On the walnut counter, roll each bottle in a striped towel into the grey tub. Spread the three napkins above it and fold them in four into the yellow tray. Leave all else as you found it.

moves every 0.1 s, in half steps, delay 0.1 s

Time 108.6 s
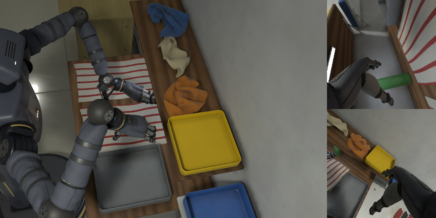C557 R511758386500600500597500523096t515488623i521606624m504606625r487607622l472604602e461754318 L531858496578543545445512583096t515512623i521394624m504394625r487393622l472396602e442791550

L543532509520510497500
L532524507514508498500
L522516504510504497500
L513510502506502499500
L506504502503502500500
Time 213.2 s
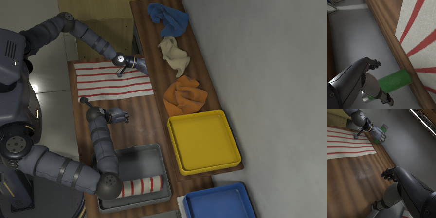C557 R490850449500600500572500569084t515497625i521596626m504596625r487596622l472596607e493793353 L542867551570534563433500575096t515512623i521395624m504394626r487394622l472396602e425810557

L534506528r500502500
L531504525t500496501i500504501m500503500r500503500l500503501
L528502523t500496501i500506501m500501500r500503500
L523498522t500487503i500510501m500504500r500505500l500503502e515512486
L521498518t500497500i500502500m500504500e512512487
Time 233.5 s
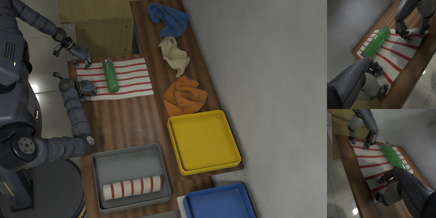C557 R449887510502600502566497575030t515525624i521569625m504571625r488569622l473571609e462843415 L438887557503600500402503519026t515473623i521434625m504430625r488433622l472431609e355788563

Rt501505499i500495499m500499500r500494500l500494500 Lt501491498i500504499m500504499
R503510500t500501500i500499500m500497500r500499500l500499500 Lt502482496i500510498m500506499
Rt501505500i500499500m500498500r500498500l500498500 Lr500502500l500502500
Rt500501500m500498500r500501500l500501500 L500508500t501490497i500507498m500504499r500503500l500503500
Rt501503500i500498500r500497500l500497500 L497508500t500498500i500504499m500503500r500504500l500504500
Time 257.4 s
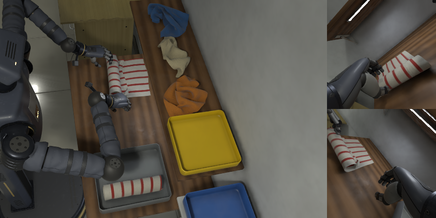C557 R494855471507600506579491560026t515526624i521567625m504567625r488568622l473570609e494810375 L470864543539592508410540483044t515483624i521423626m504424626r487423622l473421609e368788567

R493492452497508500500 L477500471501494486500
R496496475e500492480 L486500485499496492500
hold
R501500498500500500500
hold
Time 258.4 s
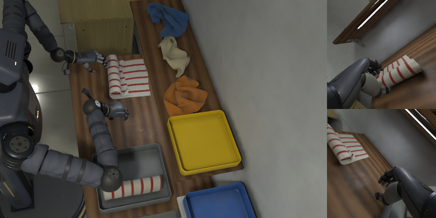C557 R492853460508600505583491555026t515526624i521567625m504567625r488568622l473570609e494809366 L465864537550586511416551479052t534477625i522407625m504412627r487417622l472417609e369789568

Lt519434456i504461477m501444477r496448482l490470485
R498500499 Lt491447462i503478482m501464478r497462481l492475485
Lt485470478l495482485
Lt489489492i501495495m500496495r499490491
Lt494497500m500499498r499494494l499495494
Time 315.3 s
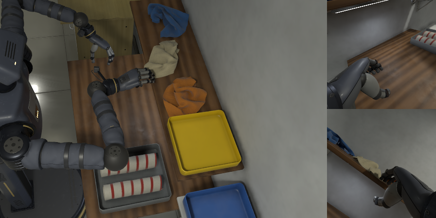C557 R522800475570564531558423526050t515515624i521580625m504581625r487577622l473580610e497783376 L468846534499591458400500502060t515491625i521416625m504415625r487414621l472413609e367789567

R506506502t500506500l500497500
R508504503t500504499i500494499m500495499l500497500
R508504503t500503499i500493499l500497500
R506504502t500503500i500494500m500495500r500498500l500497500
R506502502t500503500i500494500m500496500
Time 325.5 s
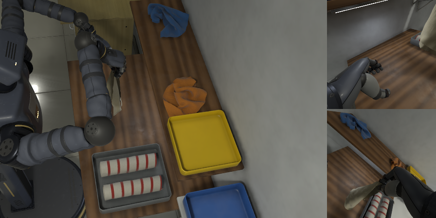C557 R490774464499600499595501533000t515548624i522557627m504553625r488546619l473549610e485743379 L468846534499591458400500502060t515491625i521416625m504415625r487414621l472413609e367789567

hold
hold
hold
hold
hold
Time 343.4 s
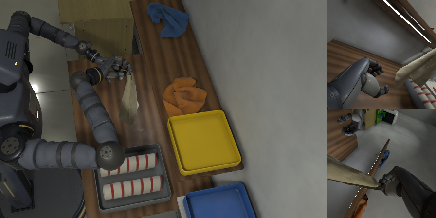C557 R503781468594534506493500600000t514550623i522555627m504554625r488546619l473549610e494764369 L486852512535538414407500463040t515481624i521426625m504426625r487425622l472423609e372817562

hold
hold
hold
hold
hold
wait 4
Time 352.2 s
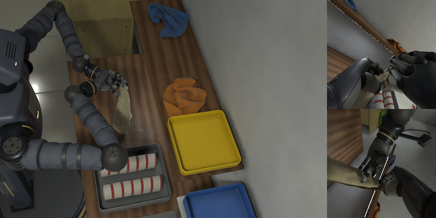C557 R497801466594534506493500600000t514550623i522555627m504554625r488546619l473549610e497776372 L496815467546517413412500453013t515466624i521439625m504438625r488440622l473438609e413799565

hold
hold
hold
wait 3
R500498500 L500504500
R500494500 L498506499
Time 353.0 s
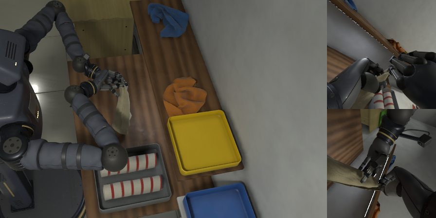C557 R497801466594534506493500600000t514550623i522555627m504554625r488546619l473549610e497776372 L496815467546517413412500453013t515467625i521439626m504439625r488439622l473437609e413799565

R500490500 L498510499t500499500i500501500m500501500r500501500l500501500
R500488500 L498512499
R500486500 L498514499t500498499i500502499r500503500l500503500
R498484499 L498516499t500499500i500501500m500501500r500501500l500501500
R498484499 L498518499t500499500i500501500m501500500r500502500l500502500
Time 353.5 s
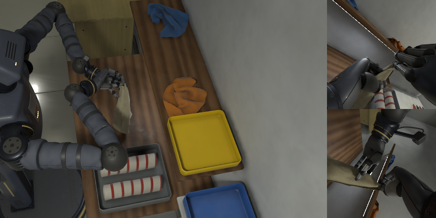C557 R497799466594534506493500600000t514550623i522555627m504554625r488546619l473549610e496774372 L495819467546517413412500453010t515465624i521441625m504440625r488441622l473439609e413802565

R500484500 L498520499499502502500m500501500r500499500l499500500
R500482500e497482498 L497520500t500499500r500501500l500501500
R500482500 L499518502500500500500r500499500l500499500
R500482500 L497518500m500501500
R500484500 L497518500
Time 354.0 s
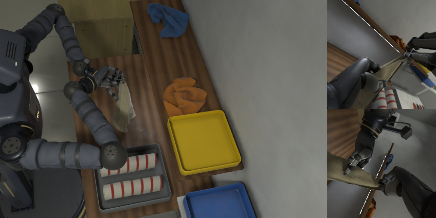C557 R497794466594534506493500600000t514550623i522555627m504554625r488546619l473549610e496770372 L495824467546517413411500454008t515465624i521442625m504441625r488441622l473439609e412805564

R500482500 L497520500
R498482499 L497520500
R498482499 L497520500
R500482500 L497518500
R500480500 L497518500
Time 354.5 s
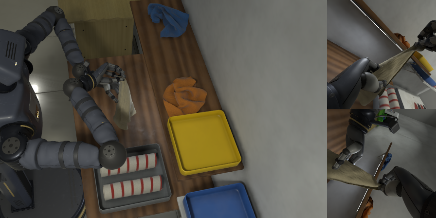C557 R497790466594534506493500600000t514550623i522555627m504554625r488546619l473549610e495768371 L494828467546517413411500453008t515464624i521442625m504442625r488441622l473439609e411807564

R500480500 L497520500
R500482500 L497518500
R500482500 L497518500
R500482500 L499518502
R498482499 L497520500
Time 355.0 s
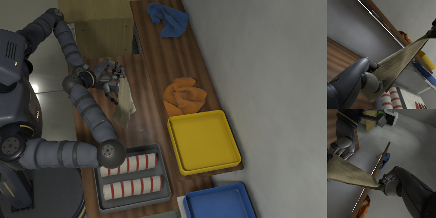C557 R497784466594534506493500600000t514550623i522555627m504554625r488546619l473549610e494765371 L494834467546517413411500454008t515464624i521442625m504442625r488441622l473439609e410811563

R498482499 L497520500
R500482500 L497518500
R500484500 L497516500
R500488500 L500512500
R500490500 L500510500
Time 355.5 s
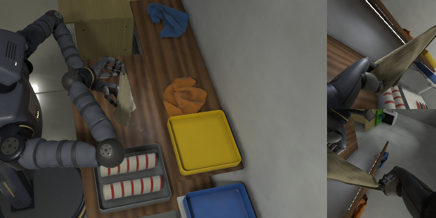C557 R497780466594534506493500600000t514550623i522555627m504554625r488546619l473549610e494763370 L493839467546517413411500454008t515464624i521442625m504442625r488441622l473439609e409813563

R500492500 L500506500
L499504502
hold
L500500500
hold
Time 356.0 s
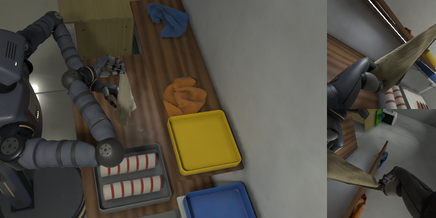C557 R497779466594534506493500600000t514550623i522555627m504554625r488546619l473549610e494762371 L493840467546517413411500454008t515464624i521442625m504442625r488441622l473439609e409814563

hold
hold
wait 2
L499500502
L499500504
L498502509
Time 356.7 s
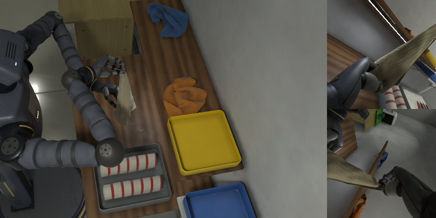C557 R497779466594534506493500600000t514550623i522555627m504554625r488546619l473549610e494762371 L493840468546517413411500453008t515464624i521442625m504442625r488441622l473439609e409813563

L497502510
L498502513
L499502514
L499502514
L499502512
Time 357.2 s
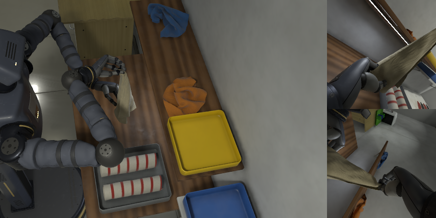C557 R497779466594534506493500600000t514550623i522555627m504554625r488546619l473549610e494762371 L493840471546517413411500453008t515464624i521442625m504442625r488441622l473439609e407813564

L498502509
L498500506
hold
hold
hold
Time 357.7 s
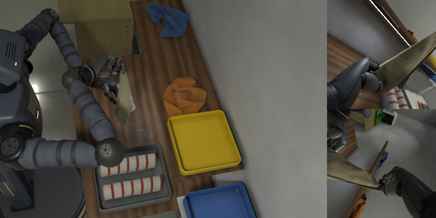C557 R497779466594534506493500600000t514550623i522555627m504554625r488546619l473549610e494762371 L492841473546517413411500454008t515464624i521442625m504442625r488441622l473439609e405812564

hold
hold
hold
hold
hold
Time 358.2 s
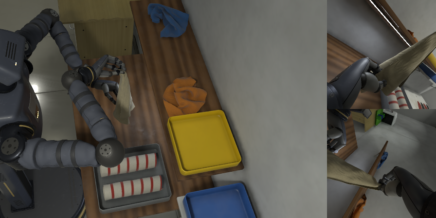C557 R497779466594534506493500600000t514550623i522555627m504554625r488546619l473549610e494762371 L492841473546517413411500454008t515464624i521442625m504442625r488441622l473439609e405812564

hold
hold
hold
hold
hold
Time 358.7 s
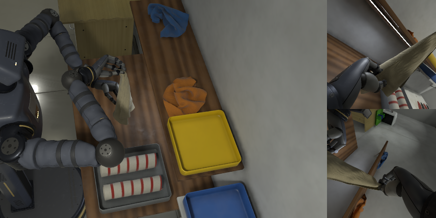C557 R497779466594534506493500600000t514550623i522555627m504554625r488546619l473549610e494762371 L492841473546517413411500454008t515464624i521442625m504442625r488441622l473439609e405812564

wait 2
L500502500
Lr500501500l500501500
L500504500
L500504500t500499500i500501500r500503500l500503500
L500506500m500501500r500501500l500501500
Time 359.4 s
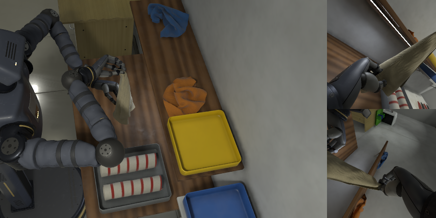C557 R497779466594534506493500600000t514550623i522555627m504554625r488546619l473549610e494762371 L492841473546517413411500454007t515464624i521442625m504442625r488442622l473440609e405812564

L501506498501500498500m499500500r500502500l500502500
L501506498t500495498i500503499m500501499r500505500l500505500
L500504500t500499500i500502500m500502500r500501500l500501500
Lt500496499i500502499m500501500r500503500l500503500
Lt501492497i500504498m500502499
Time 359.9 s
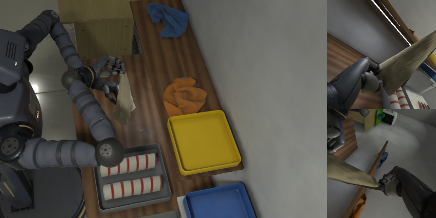C557 R497779466594534506493500600000t514550623i522555627m504554625r488546619l473549610e494762371 L493843473546517413411500454002t515461624i521445625m504443625r488445622l473444609e405813564

Lt502484494i500508497m500504498r500503500l500503500
Lt503476489i499512495m501506497
Lt504472485i499516493m501507497
Lt504473485
Li498517492m500507497
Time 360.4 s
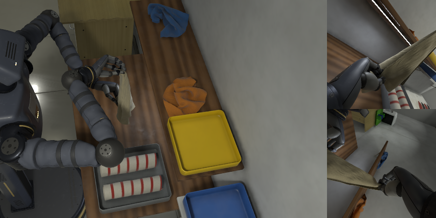C557 R497779466594534506493500600000t514550623i522555627m504554625r488546619l473549610e494762371 L493843473546517413411500454000t516452621i524446625m504447623r488448622l473446609e405813564

Lt503476486r500501500l500501500
hold
hold
Lr500501500
Li495518492
hold
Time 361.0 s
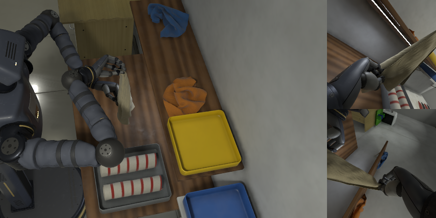C557 R497779466594534506493500600000t514550623i522555627m504554625r488546619l473549610e494762371 L493843473546517413411500454000t516451621i525446625m504448623r488450622l473447609e405813564

Li494517493m501506498
Lt503478487i491515493l499501500
Lr500501500
Lm500506497l500501500
Li491516493
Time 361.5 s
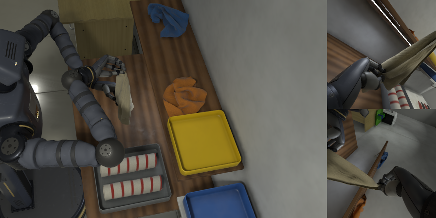C557 R497779466594534506493500600000t514550623i522555627m504554625r488546619l473549610e494762371 L493843473546517413411500454000t516449620i528447625m504449623r488451622l473448609e405813564

Lt503478487
hold
hold
Lt503478487
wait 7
Ll500501500e494508498
Le484520495
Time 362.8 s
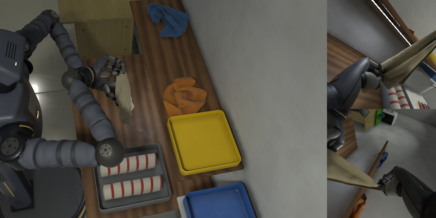C557 R497779466594534506493500600000t514550623i522555627m504554625r488546619l473549610e494762371 L493843473546517413411500454000t516448620i528447625m504449623r488451622l473449609e405813564

Le478528493
Le476530492
L498500499e477530491
Le477528491
Le477530488
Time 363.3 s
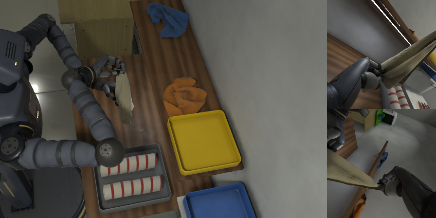C557 R497779466594534506493500600000t514550623i522555627m504554625r488546619l473549610e494762371 L493843473546517413411500454000t516448620i528447625m504449623r488451622l473449609e399820562

R500500497502502501500 L499498504501502498500e476522492
R497500498504504508500 L495498514501508496500
R495500496506504512500 L491496523502512494500
R494502498508506516500 L489494529502514494500
R494504495508508516500 L489492529503516492500
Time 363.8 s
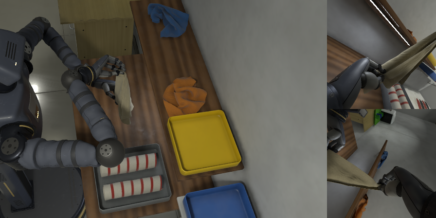C557 R496779466592540505496496600000t514550623i522555627m504554625r488546619l473549610e494763371 L491842476541517410409504459000t516448620i528447625m504449623r488451622l473449609e391823562

R494506495508508516500e500498500 L488492526503518492500
R494506495510508517500e501502498 L488494526505518494500
R494508495510508520500 L487496530508516493500e439574448
R492510494511510523500 L487492535509518492500e452566450
R493510492512512521500 L486490539510520493500e473536470
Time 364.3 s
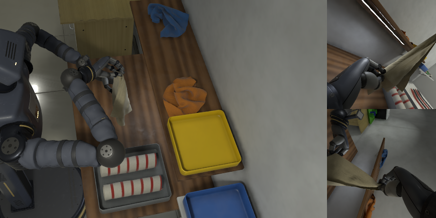C557 R494782464584554503505488599000t514549623i522555627m504554625r488546619l473549610e494765371 L487841484528520406404511474000t516448620i528447625m504449623r488451622l473449609e377835553

R493510492512512521500 L485484537513520492500e490510490
R492512494512512524500 L484484535515520493500e498494503
R493514492513514527500 L484482535515520493500e503484512
R493516492513514527500 L484480535516520495500
R493516492512514524500 L483480533521520495500
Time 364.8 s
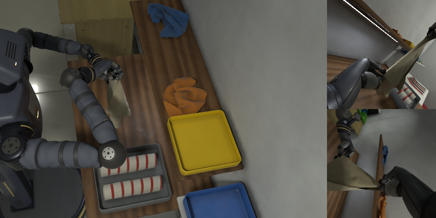C557 R492786463570571501520480596000t514549623i522555627m504554625r488546619l473549610e495769371 L482837493512531406402519494000t516447620i528447625m504449623r488451622l473449609e376834554

R492516491512516524500 L485480531522518497500
R492518491513516527500 L485478531524516498500
R492520491513516527500 L483478530526514499500
R493520492511516526500 L483476527528512499500
R492520491511518526500 L482476524528510499500
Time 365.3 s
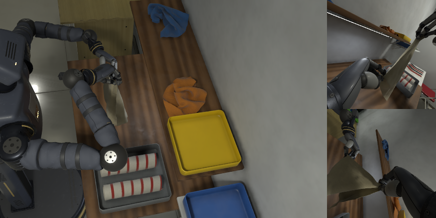C557 R489791461554584501537476590000t514549623i522555627m504554625r488546619l473549610e496773371 L478833501500548413403520511000t515446619i528448625m503448624r488451622l473449609e377825560

R492520491511518526500 L482476524529508501500
R492520491512518524500 L483474523530506503500
R492522491511518523500 L483474520530504503500
R492522491509518524500 L484474518530500503500
R493522492509518524500 L484472515532498501500
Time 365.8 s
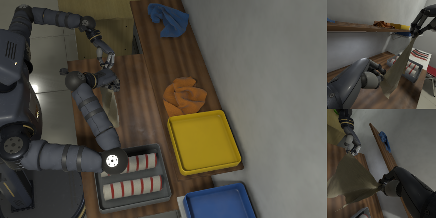C557 R486797459534594503556477580000t514549623i522555627m504554626r488546619l473549610e497779371 L473828508494570429404514522000t515446619i528448625m503448624r488451622l473449609e376809566

R494522491509518522500 L485472514529496501500
R493522490509518522500 L484474511529494501500e488432506
R493522490507518520500 L486476509529494501500e488454503
R493522492507518520500 L485476507528492503500t504482489e497476500
R495520494507516518500 L488476506526490505500
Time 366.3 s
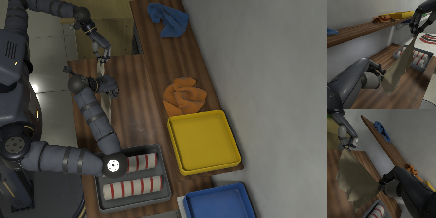C557 R483803456513599507573486567000t514550623i522556627m504554626r488546619l473549610e497787370 L469821513495588453402506521000t515445618i528448625m503448624r488451622l473449609e373790569

R495520494507516518500 L490476507526488502500
R495518494505516516500 L489476504524488501500
R493518492504514515500e499512494 L490476500522488501500r500501500
R493518492504512515500e497502490 L490480500519488501500
R496518492505512514500e497498483 L493482500517488500500i491516492
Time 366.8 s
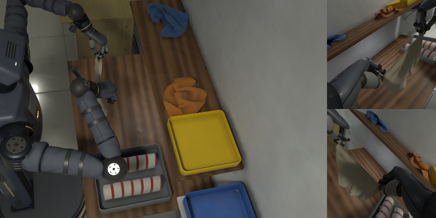C557 R481809455499599512583494555000t514550623i522556627m504554626r488546619l473549610e497791368 L466815515498596473401501510000t516444618i528448625m503448624r488451622l473449609e373782569

R498514493504512511500e498496486 L494482498514488501500
R496510495503510510500e499496492 L494486498512490501500m501507497
Re500496493 L497492500507494500500
R498502499 L499498502
hold
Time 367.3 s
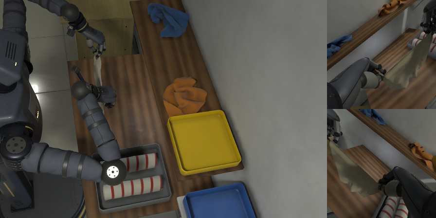C557 R480812454492598515588500548000t514550623i522556627m504554626r488546619l473549610e497790366 L465811515500599483400500502000t516444618i529448625m503449624r488452622l473449609e374773568

hold
hold
hold
hold
hold
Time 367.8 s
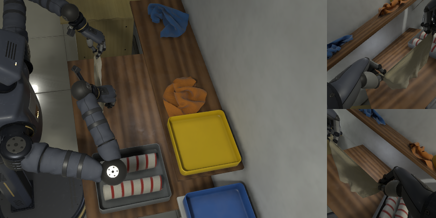C557 R480812454492598515588500548000t514550623i522556627m504554626r488546619l473549610e497790366 L465812515500599483400500502000t516444618i529448625m503449624r488452622l473449609e374773568

hold
hold
hold
hold
hold
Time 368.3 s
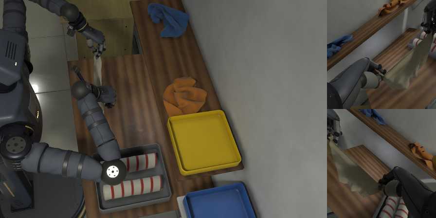C557 R480812454492598515588500548000t514550623i522556627m504554626r488546619l473549610e497790366 L465812515500599483400500502000t516444618i529448625m503449624r488452622l473449609e374773568

hold
hold
hold
hold
hold
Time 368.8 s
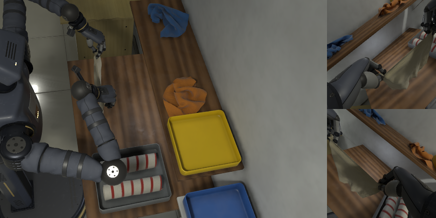C557 R480812454492598515588500548000t514550623i522556627m504554626r488546619l473549610e497790366 L465812515500599483400500502000t516444618i529448625m503449624r488452622l473449609e374773568

hold
hold
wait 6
B497500500
B487500500
B471500500
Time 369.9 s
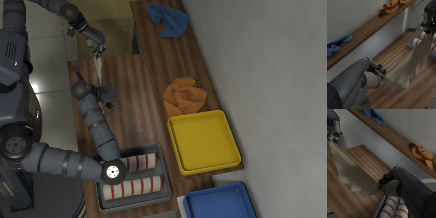C557 R480812454491598515588500548000t514550623i522556627m504554626r488546619l473549610e496790366 L465812515499599483400500502000t516444618i529448625m503449624r488452622l473449609e373773567

B457500500
B447500501
B443500501
B445500501
B453500500
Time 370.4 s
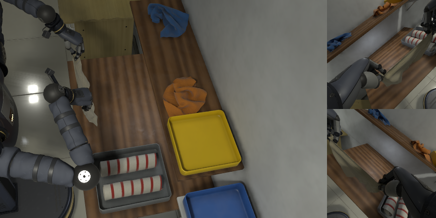C557 R451811447492598515588500548000t514550623i522556627m504554626r488546619l473549610e469790359 L436811508500599483400500502000t516444618i529448625m503449624r488452622l473449609e346773561

B465500500
B480500500
hold
hold
hold
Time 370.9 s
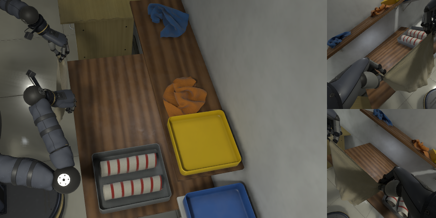C557 R442811445492598515588500548000t514550623i522556627m504554626r488546619l473549610e459790357 L427811505500599483400500502000t516444618i529448625m503449624r488452622l473449609e336773558

hold
hold
hold
hold
hold
